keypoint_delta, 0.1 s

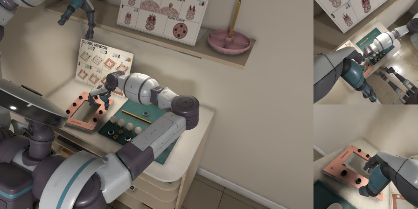R -318 943 933, -4 100 -1, -94 -4 33, 64, tips 21 16 153, 34 100 155, 10 100 155. L -325 430 882, -28 74 -61, -54 -65 -53, 119, tips 21 14 152, 30 -130 154, 6 -130 154. Base. Camera 1017, 2 70 71, 100 -3 0

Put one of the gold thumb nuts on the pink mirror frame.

R511494496488500505514500495t501509500i500493500m499492500 L500500500 B500500500
